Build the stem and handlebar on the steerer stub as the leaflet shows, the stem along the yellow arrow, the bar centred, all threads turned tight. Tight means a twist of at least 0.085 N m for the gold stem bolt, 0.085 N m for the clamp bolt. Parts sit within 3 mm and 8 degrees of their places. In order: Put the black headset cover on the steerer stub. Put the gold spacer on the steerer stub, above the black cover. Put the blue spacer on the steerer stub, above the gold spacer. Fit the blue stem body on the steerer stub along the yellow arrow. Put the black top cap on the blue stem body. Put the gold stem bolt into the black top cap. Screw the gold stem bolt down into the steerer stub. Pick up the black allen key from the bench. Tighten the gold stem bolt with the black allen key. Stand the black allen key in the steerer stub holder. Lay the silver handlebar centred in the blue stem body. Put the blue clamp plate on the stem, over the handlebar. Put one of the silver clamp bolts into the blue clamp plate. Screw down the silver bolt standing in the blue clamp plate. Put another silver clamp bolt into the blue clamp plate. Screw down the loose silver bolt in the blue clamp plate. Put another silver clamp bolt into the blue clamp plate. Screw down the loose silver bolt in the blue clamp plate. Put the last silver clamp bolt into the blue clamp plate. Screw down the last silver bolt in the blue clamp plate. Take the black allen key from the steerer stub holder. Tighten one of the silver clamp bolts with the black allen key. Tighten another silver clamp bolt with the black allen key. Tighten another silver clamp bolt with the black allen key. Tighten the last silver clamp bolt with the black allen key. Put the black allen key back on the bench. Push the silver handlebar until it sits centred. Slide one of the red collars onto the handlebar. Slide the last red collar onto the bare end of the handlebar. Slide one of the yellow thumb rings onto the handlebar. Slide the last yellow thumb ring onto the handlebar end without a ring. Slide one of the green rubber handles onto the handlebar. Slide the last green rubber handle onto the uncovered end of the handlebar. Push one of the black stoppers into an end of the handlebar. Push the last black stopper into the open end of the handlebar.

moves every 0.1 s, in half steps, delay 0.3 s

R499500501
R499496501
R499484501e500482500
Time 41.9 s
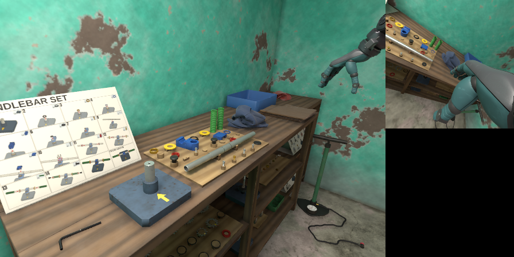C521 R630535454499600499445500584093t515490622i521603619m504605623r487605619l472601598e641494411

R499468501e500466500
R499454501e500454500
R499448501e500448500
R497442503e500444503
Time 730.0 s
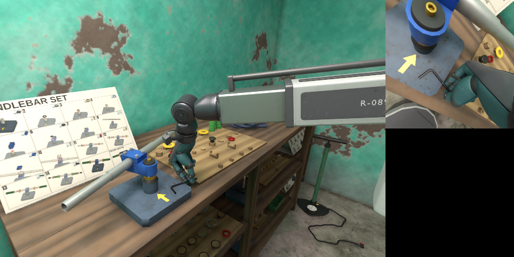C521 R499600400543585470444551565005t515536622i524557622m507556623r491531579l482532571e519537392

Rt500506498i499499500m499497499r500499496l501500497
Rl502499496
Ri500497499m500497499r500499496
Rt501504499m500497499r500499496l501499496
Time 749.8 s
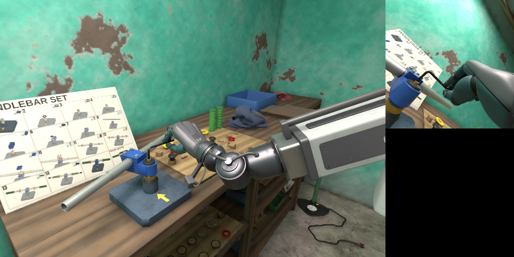C521 R483568401446550567461414533001t516539622i523555621m507554623r492528564l483531557e547556359

R506500495500524500500
R504500496500524500500
R503502497499514499500
R501500501
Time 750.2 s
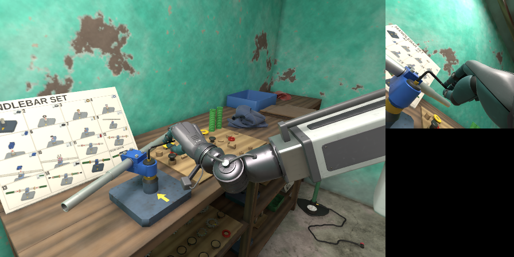C521 R485568400453550573465414537001t516539622i524555621m507554623r492528564l483531557e543556354

R500500506500492500500
R497500508500484500500
R498500507
R500500506500496500500
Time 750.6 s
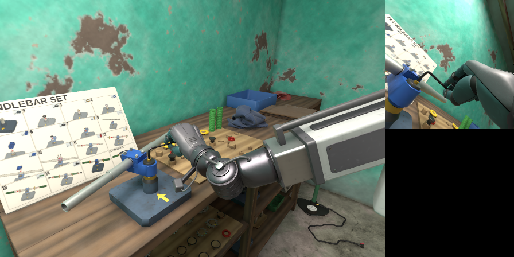C521 R485568400457550575466414538001t516539622i524555621m507554623r492528564l483531557e542556353

hold
hold
R501502504496500504500
R503506506493500510500
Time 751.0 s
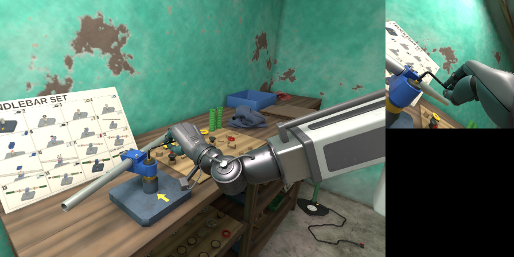C521 R484568400453550572464414536001t516539622i524555621m507554623r492528564l483531557e544556355

R504508504491500511500
R504506504491500508500
R503506506491500508500
R503506506493500510500
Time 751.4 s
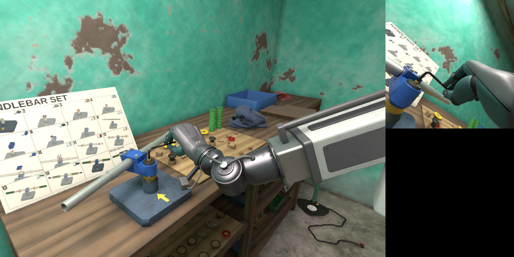C521 R485569400450551570469414540001t516539622i524555621m507554623r492528564l483531557e544557355

hold
Rt500509496i499498499m499495497
Rt500503499i500499500m500498499r500500499
R500500503499500501500t500499500i500501500m500501500r500500501
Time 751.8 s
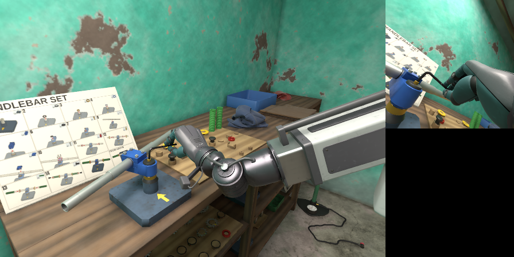C521 R485570401447551568474414544001t516539622i524555621m507554623r492528564l483531557e545558356

Rr499500500
Rt500499500i500501500m500501500r500500499
Rt500499500i500501500m500501500r500500499
Rt500497500i500503501m500503500
Rt500494500i500507502m500507500r500500503l500499504
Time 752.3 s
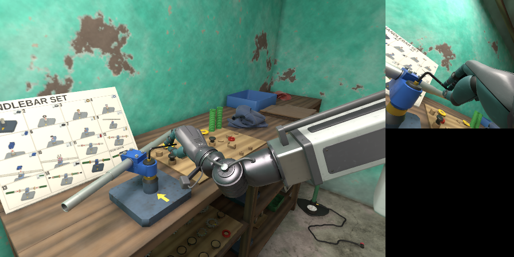C521 R485570401447551567474414545004t516537622i524556622m507556623r492528565l483531557e545558356

Rt500493500i500508501m500508500r500499505l500500504
Rt500495500r499502508l500500509
Rr499501506l500500505
Rl500501508
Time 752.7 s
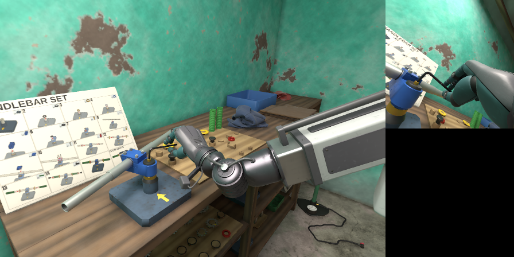C521 R485570401447551568474414545010t516534622i524559622m507559623r492528565l483531557e544558356

Rr500501503l500501506
Rr500501503
Rr500501502
Rt500501500r500501502l500501502
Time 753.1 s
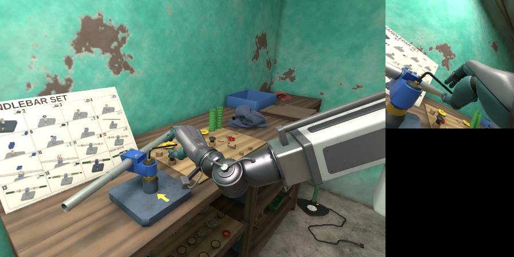C521 R485570401447551568474414545020t515530622i524565623m507565623r492529574l482531566e544558356

R501500501l500501502
R507496496
R510490490
R513488488
R513488488
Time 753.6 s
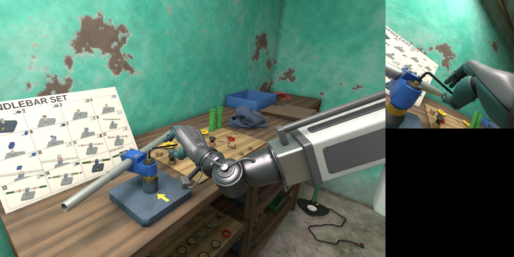C521 R485570400447551568474414545020t515530622i524565623m507565623r492531578l482532570e545558355

R512488489
R512490489
R507494493
hold
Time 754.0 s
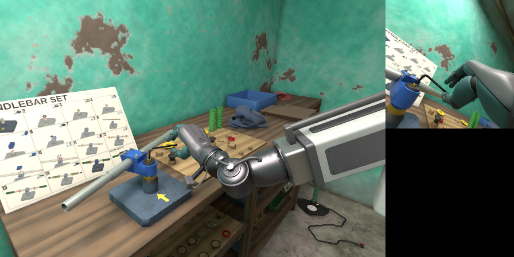C521 R488568397447551568474414545019t515530622i524565623m507565623r492531578l482532570e548555353

hold
hold
R498498504495508494500i499499500m500499500
R496496507489516485500
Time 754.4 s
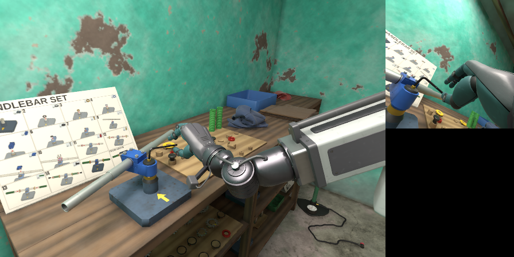C521 R489567396447551568474414544019t515530622i524565623m507565623r492531578l482532570e549554352

R493494507485520481500
R493492507481520480500
R493492507480518478500
R493492507478516477500
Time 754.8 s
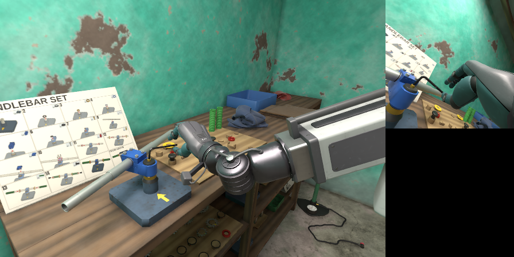C521 R488566396458560568472420553019t515530622i523564623m507564623r492531578l482532570e544549350

R493492507475512477500
R493494510474508478500
R494494511472504479500
R494492511471502481500
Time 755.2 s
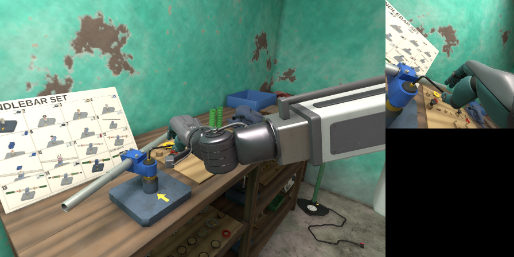C521 R487566397478577560467436569018t515530622i523564623m507564623r492531578l482532570e536538350

R494492511471498481500
R494494511469494482500
R495494513471490486500
R497494511471484489500
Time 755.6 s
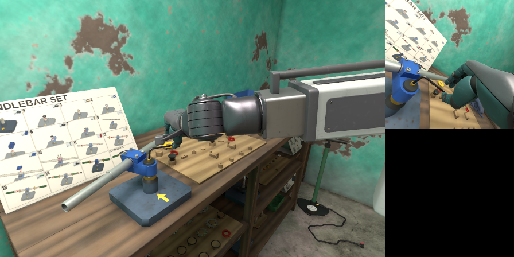C521 R486565398492590542459458581018t515530622i523564623m507564623r492531578l482532570e530527355

R497494511472480493500
R497496511473478495500
R497498511472478496500
R495500513473478498500
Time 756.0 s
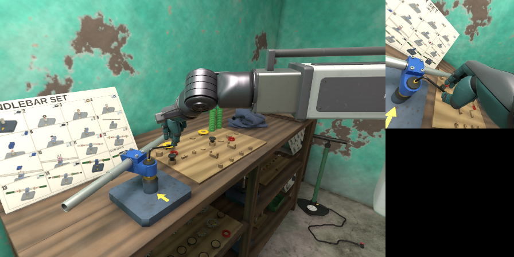C521 R486564399497597523449478583018t515530622i523564623m507564623r492531578l482532570e529520362

R497504511479482498500
R497510508484488498500
R500508506492494500500
hold
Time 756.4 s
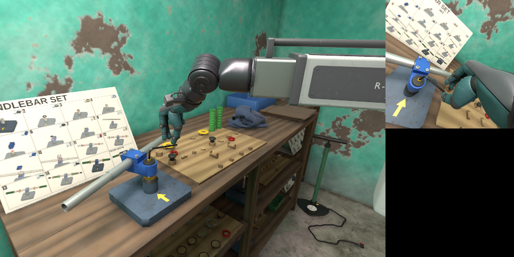C521 R484565400498600501434497575018t515530622i523564623m507564623r492531578l482532570e531515375

hold
hold
R500510503500498500500
R500520503
R500520503
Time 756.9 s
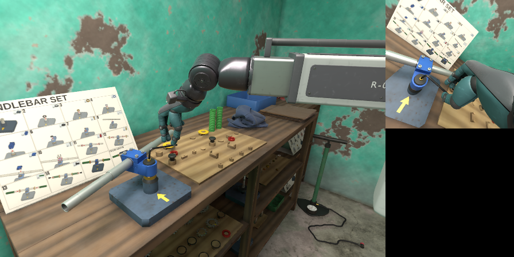C521 R484566400498600498432500574018t515530622i523564623m507564623r492531578l482532570e532515377

R500516503
hold
hold
hold
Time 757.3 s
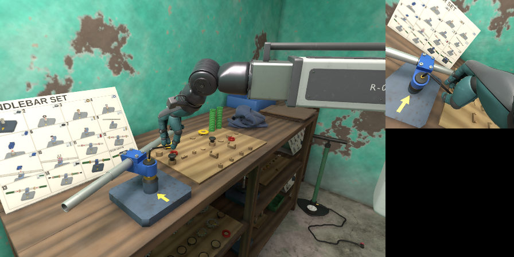C521 R484569400498600498432500573018t515530622i523564623m507564623r492531578l482532570e532518378

R501502501
R501502501501500501500t500503500i500497500m500498500
Rt500506500i500494499m500495500
R501500504500500500500m500495500
Rt499505500i500495499m500495500
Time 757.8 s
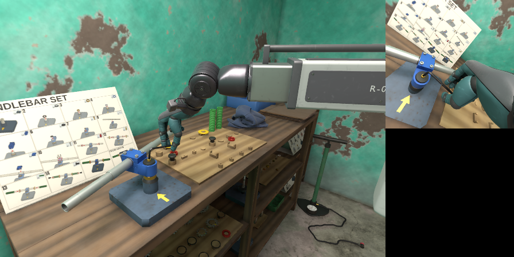C521 R484570400498600498432500573018t515530622i523564623m507564623r492531578l482532570e532519377

Rt499505500i500496499m500494500
Rt500505500i500496499m500495500
Rt500506500i500496499m500494500
Rt501504498i500499500m499499499r500500499
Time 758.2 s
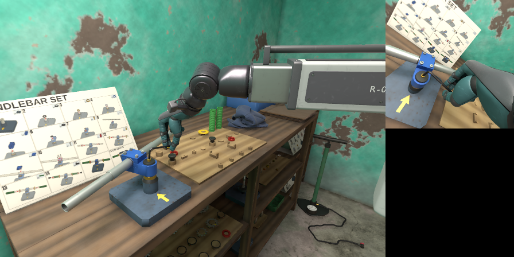C521 R484570400497600498432499573007t515536622i523558622m507559623r492531578l482532570e532519377

Rt501507497i499499500m499498498r500499496l501499497
Rt501507496l501499496
Rt501509497i499496499m500494498r500499496
R501500501r500499496l501499496
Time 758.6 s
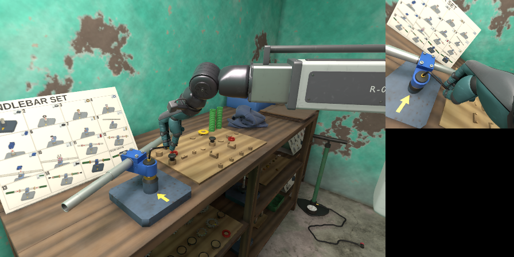C521 R484570400497600499432499573002t515538623i524556621m506555624r492531578l482532570e532519377

hold
Rt501510497i500495499m499494498r500499496l501500497
R499496501503500494500t501514495i499494498m499493497r500499496l501500497
R497492500507500490500t501515494r500499496l501500497
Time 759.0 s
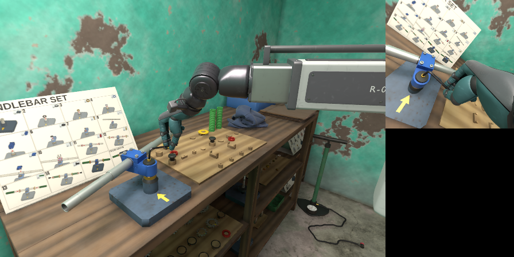C521 R484570400497600499432499573001t515539622i523555621m507554623r492530573l483531565e532519377

R496492498507500490500m499492496r500499496l501500496
R496492498506500489500i499494498r500499496
R494492500507500488500
R496492501507498490500r500500496l500500498
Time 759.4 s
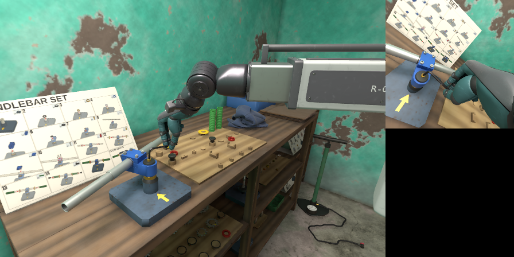C521 R484569400502600502431500573000t515539623i523555621m506554624r492529569l483531561e529518375

R499494501503498494500
R501498501501500499500
hold
R500500503r499501498
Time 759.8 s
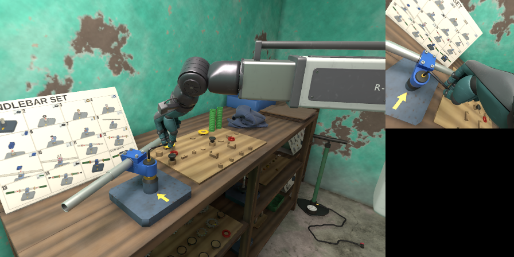C521 R483568400509599507431501572000t515539623i524555621m506554623r492528566l483531558e525516374

hold
hold
R506500497500512500500
R509500492499524499500
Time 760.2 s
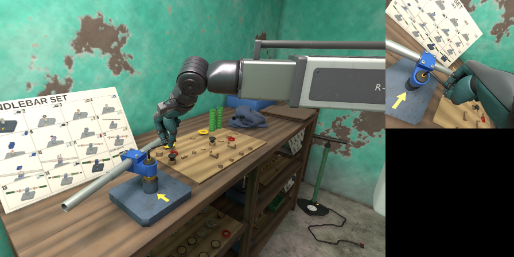C521 R483568399510599508431501572000t515539623i524555621m506554623r492529564l483531557e525516373

R509500489499528499500
R509500489500528500500
R507500488500528500500
R507500488500528500500
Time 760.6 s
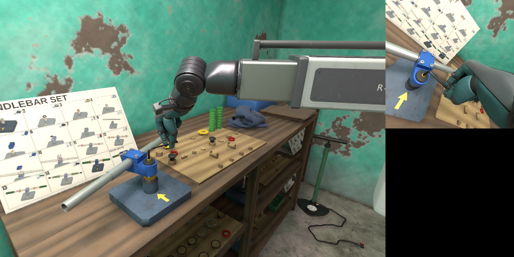C521 R485568398511599506442502582000t515540622i524555621m506554623r492529564l483531557e523516370

R505500487500528500500
R505500487499528499500
R505500487499528499500
R503500486499528499500
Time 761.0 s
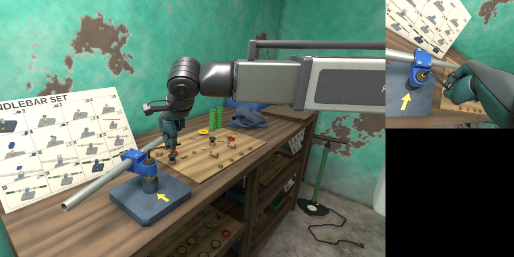C521 R486568394512599504461501592000t515540622i524555621m506554623r492529564l483531557e520516365

R503500486500528500500
R502500487500526500500
R500500494499516499500
hold
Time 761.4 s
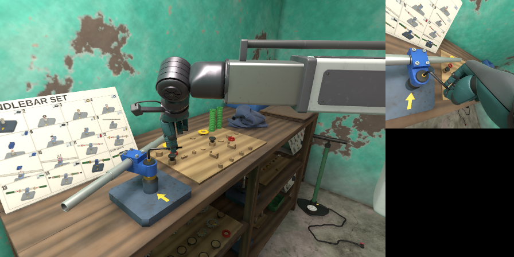C521 R487568391513599501482501598000t515540622i524555621m506554623r492529564l483531557e515516362

hold
R501500501500500500500
hold
R500500503500498500500
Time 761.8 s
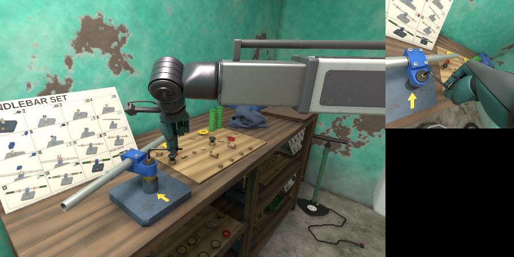C521 R487568390513599500489502599000t515540622i524555621m506554623r492529564l483531557e513516361

R498498507500490500500
R498498513500482500500
R498500516500476500500
R498500516500476500500
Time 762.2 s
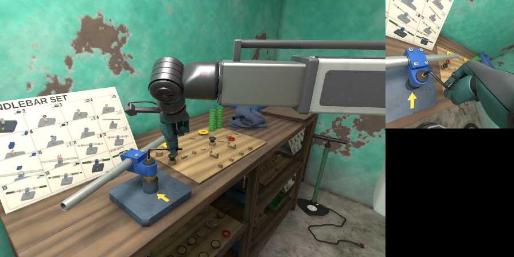C521 R487568390513599500488501599000t515540622i524555621m506554623r492529564l483531557e513516361

R500498511500484500500
R500496508
R500496503499502501500
R501496499499506501500
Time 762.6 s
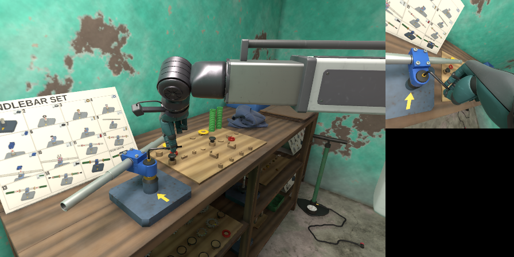C521 R487568392513599503471502596000t515540622i524555621m506554623r492529564l483531557e517516363

R503496500500502500500
R501496504500496500500
R500496506500498500500
R501494504
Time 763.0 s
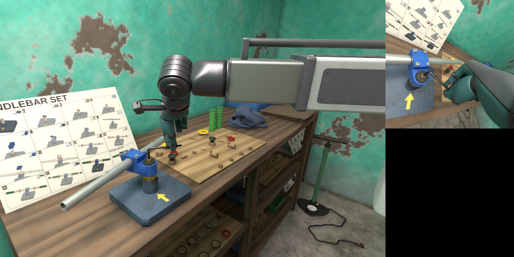C521 R487567392513599502472502596000t515540622i524555621m506554623r492529564l483531557e517515363

R501492501
R501490501
R500490503
R500490503
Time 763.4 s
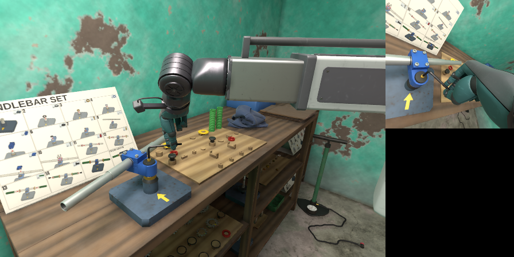C521 R487566392513599502471502596000t515540622i524555621m506554623r492529564l483531557e517514363

hold
hold
R500498503
Rt500514495i498493498
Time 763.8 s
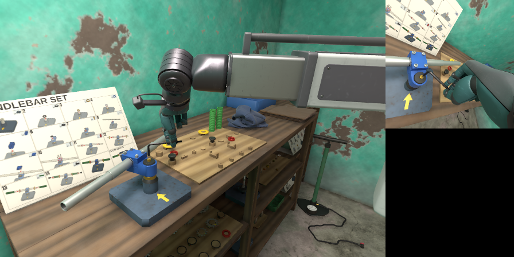C521 R487564392513599502471502596000t515540622i524555621m506554623r492529564l483531557e517513363

hold
R497492506496494496500
R490486507492486491500
R483490508489478488500
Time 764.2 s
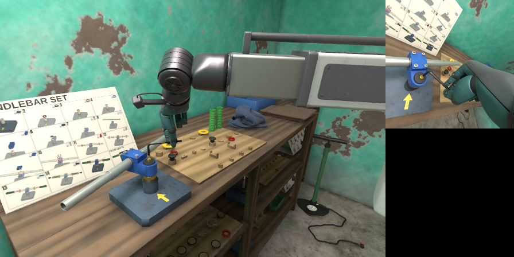C521 R487564392513599502471502596000t514539623i523555621m506554623r492529564l483531557e517513363

R480496508485472487500t501515494i500495499m500492496
R480496511485470487500
R480498511485468487500
R478498509485468490500
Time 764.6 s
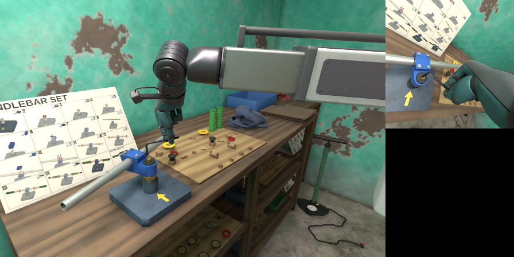C521 R484562393522598497457512590000t514539623i523554621m506554623r492529564l483531557e513509368

R478498509483468491500
R480498508485466492500
R480500508486466494500
R478498509487466495500
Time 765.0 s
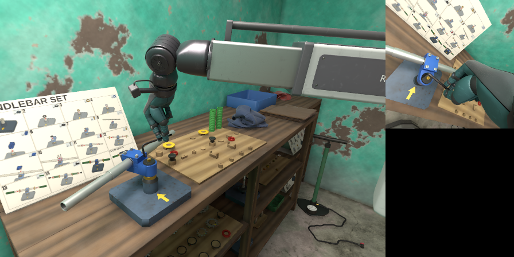C521 R479561395532595492439527574000t514539623i524554621m506554623r492529564l483531557e508506376

R478498509486466497500
R481498509487464498500
R480498508489464500500
R480498508489466502500t502515493
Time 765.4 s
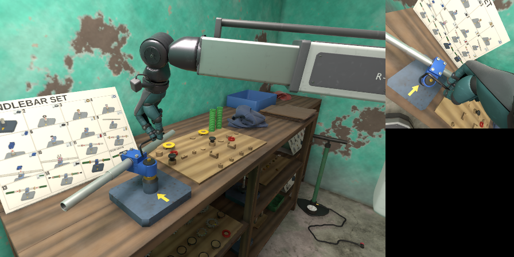C521 R475561396538592492423536552000t514539623i524554621m506554623r492529564l483531557e504505383

R481498509489466502500
R481498509490464504500
R480498508490464507500
R481498506491464508500
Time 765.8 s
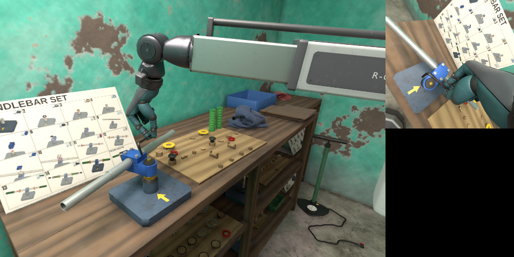C521 R470561397539592495412539526000t514539622i524554621m506554623r492529564l483531557e500504390

R481496506493466510500t502509497m500495498
R481496506491466511500
R483498508493466512500
R483498508495466515500t501510496i499496499
